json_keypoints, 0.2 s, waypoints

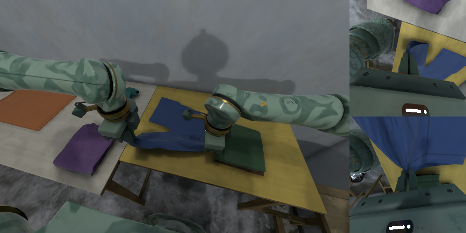R 403 -52 856, -1 0 -100, 100 3 -1, 7. L 354 197 911, 0 0 -100, 100 3 0, 2. Base. Camera 186 16 1263, 62 14 -77, 21 -98 0
{"right": {"points": [403.3, -52.1, 976.1, 389.0, -52.4, 856.1, 416.4, -51.7, 856.0]}, "left": {"points": [354.2, 197.6, 1031.1, 365.5, 197.7, 911.1, 343.1, 197.0, 911.1]}, "base": [0.0, 0.0, 0.000]}

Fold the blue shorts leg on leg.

{"right": {"points": [398.0, -52.2, 982.6, 383.1, -52.6, 862.7, 411.2, -51.9, 862.5]}, "left": {"points": [352.7, 197.9, 1042.6, 363.1, 198.3, 922.6, 342.2, 197.6, 922.6]}, "base": [0.2, 0.0, 0.000]}
